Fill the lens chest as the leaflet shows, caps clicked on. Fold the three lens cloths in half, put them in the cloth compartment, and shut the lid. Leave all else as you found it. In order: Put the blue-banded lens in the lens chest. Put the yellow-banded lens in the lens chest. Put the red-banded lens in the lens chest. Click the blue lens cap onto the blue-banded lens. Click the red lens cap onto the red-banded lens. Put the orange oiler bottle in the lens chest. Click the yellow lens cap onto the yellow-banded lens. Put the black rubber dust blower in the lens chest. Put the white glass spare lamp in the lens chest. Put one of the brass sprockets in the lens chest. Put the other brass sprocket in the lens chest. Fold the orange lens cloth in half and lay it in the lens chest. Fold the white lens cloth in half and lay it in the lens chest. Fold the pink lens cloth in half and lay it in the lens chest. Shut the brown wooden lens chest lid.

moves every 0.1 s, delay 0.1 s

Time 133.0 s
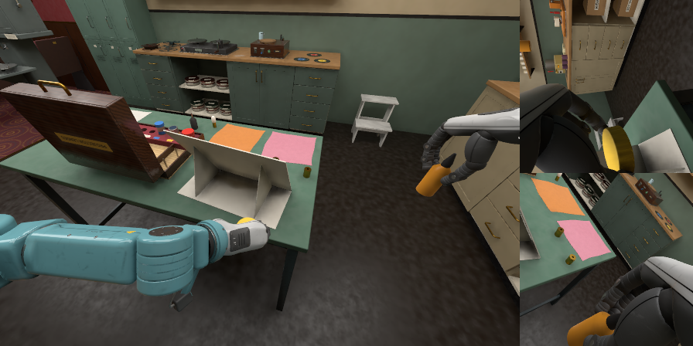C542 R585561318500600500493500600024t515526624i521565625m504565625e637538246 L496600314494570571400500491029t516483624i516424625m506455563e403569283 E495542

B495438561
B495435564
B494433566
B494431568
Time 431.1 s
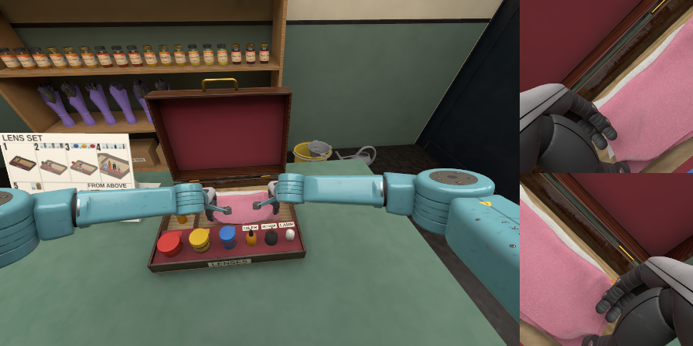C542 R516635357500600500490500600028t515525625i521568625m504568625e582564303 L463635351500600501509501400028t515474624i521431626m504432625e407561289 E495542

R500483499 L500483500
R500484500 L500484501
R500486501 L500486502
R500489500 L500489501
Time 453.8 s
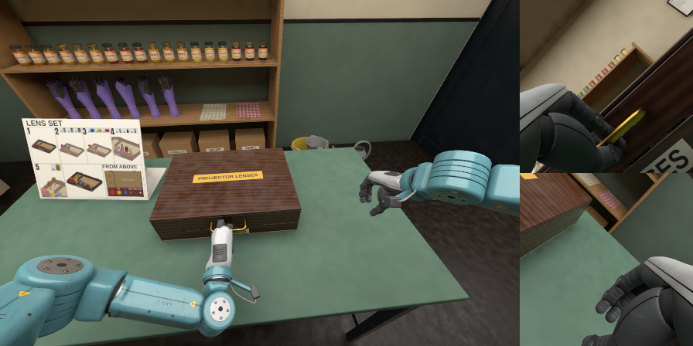C542 R575604332500600499493501600028t515525625i521568625m504568625e633544261 L479630332493559580505580441000t516455622i524449626m504456623e418589278 E495542

L500504499i499518493
Li500517493
L500500499t504484493
Li498518492
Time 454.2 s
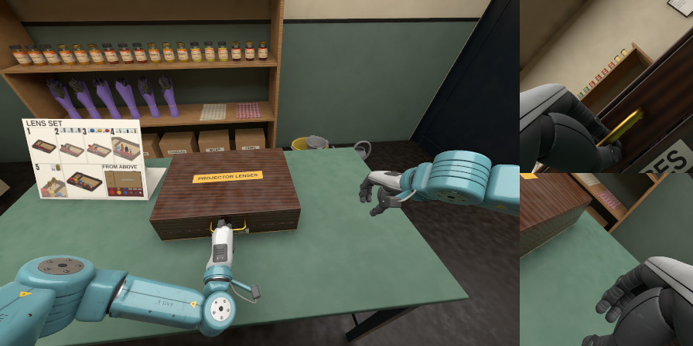C542 R575604332500600500493500600028t515525625i521568625m504568625e633544261 L479630332493559580506581441000t516455622i525449626m504456623e418589278 E495542

Lt502484493i492518492
hold
Li497517493
hold
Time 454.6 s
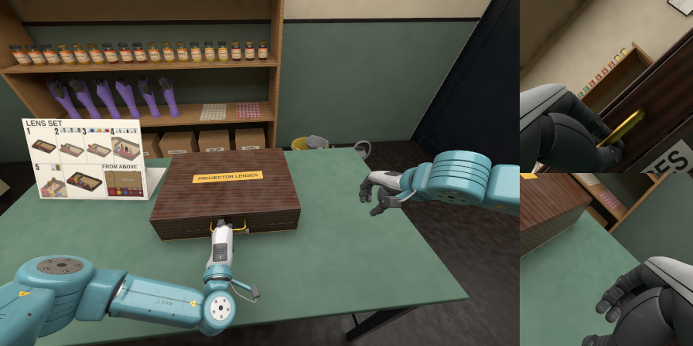C542 R575604332500600499493501600028t515525625i521568625m504568625e633544261 L479630332493560580505580441000t516455622i523450626m504456623e418590278 E495542

Lt503487494i497513494
L501500496t501495498i498505498m500501500
L501500495t500501500i499500500m500499500
L501499495t500501500i500499500m500498500
L501498497501500500500t500502500i500499500m500497500
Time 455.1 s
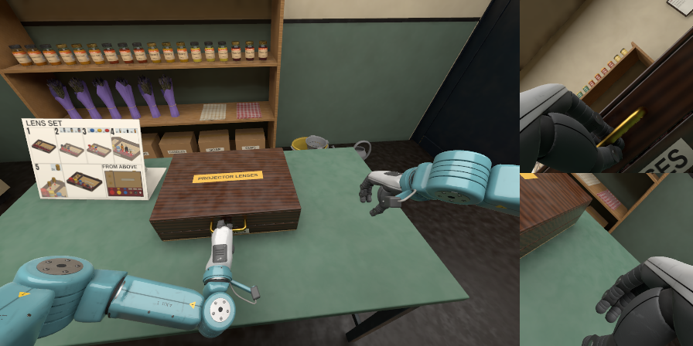C542 R575604332500600499493501600028t515525625i521568625m504568625e633544261 L479630332493560580505580441000t516456622i523447627m504456623e418590278 E495542

L501499498t499503500m500497500
L500499498t499506501i500496500m500493501
Lt499514502i499491499m500487502
L500499499t499515502i499486499m500482503
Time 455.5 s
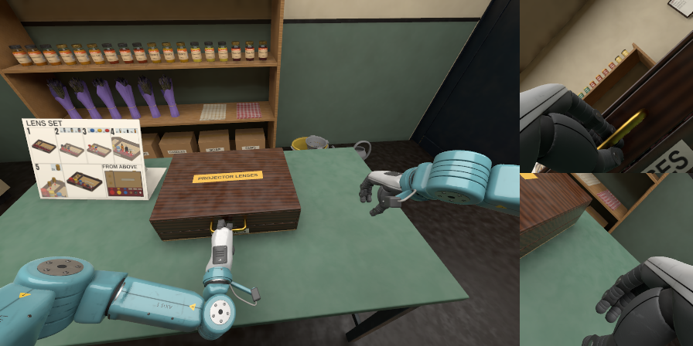C542 R575604332500600499493500600028t515525625i521568625m504568625e633544261 L479629331493559580505581441000t516460623i523444626m504451623e418590277 E495542

L500499499t499510501i498491499
L500498498t500504500i499496500
L500498497m500497500
L500497496i500501500e497503496
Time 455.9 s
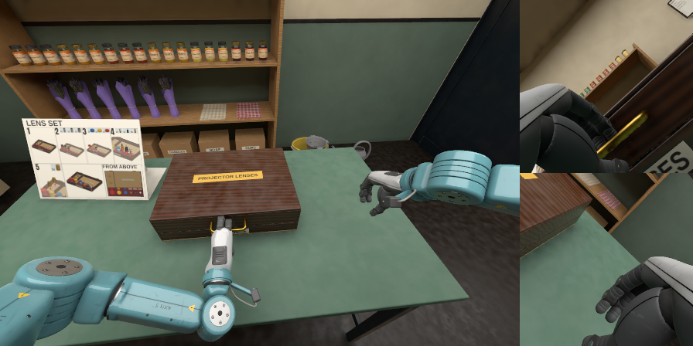C542 R575604332500600499493500600028t515525625i521568625m504568625e633544261 L479629330493559580505581441023t515472624i521434626m504435625e417590277 E495542

L501497495e496504494
L501497495e497503495
L500497495e497502496
L500496495e497502496
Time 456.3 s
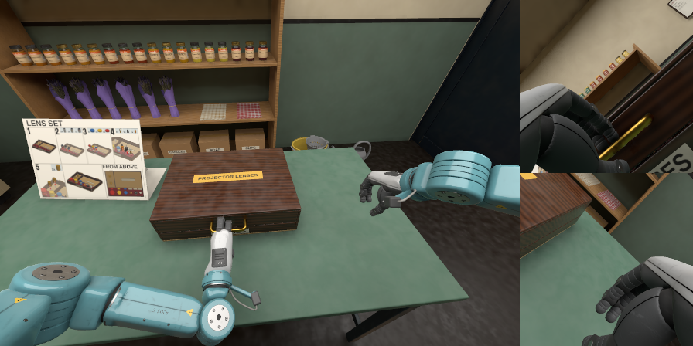C542 R575604332500600500493500600028t515525625i521568625m504568625e633544261 L479628328493559580505581441023t516472624i521435625m504435625e417591276 E495542

L501496495e497503497
L501497495e498502497
L500497496e498502497
L500496496e498501497
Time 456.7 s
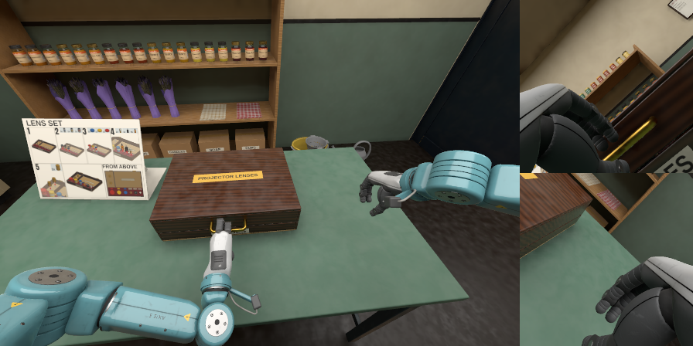C542 R575604332500600500493500600028t515525625i521568625m504568625e633544261 L479626326493559580505581441023t516472624i521435625m504435625e416592274 E495542

L500497495e498502497
L501497495e498502497
L501497495e498502497
L500496495e498502497
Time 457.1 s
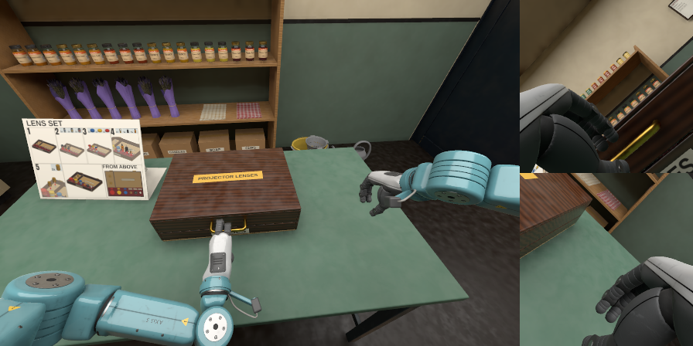C542 R575604332500600499493501600028t515525625i521568625m504568625e633544261 L480625324493559580505581441023t516472624i521435625m504435625e415593273 E495542

L500496496e498502497
L500497496e498502496
L501497495e498502496
L501497495e498503496
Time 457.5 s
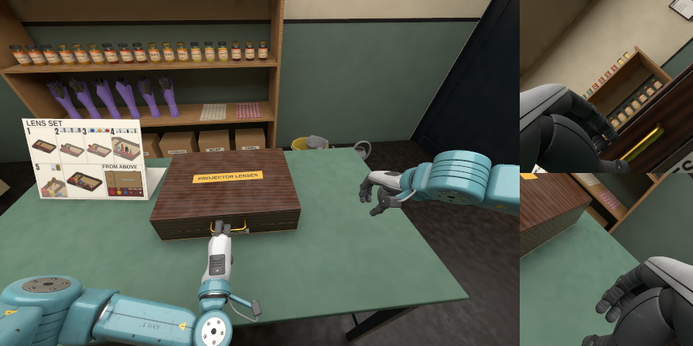C542 R575604332500600500493500600028t515525625i521568625m504568625e633544261 L480623322493559580505581441023t516472624i521435625m504435625e414594271 E495542

L501497496e498503497
L500498498
L500499499
hold
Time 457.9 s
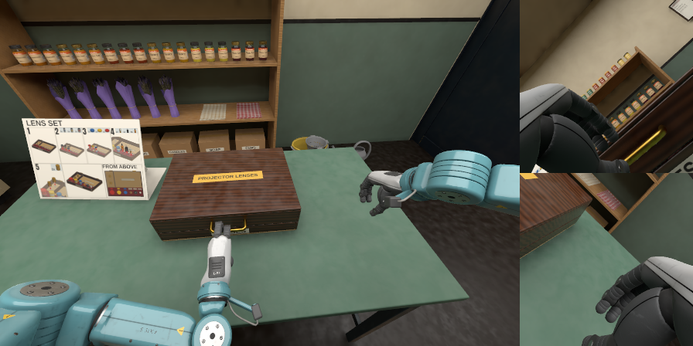C542 R575603332500600499493500600028t515525625i521568625m504568625e633544261 L480622321493559580505581441023t516472624i521435625m504435625e414595270 E495542

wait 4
L501500501
hold
hold
Lt500501500i500499500m500499500
Rt500495500i500505500m500506500 L499499499499500500500t500507500i500493500m500493500
Rt500489500i500511500m500511500 L498497499497500500500t500512500i500488500m500488500e495501495
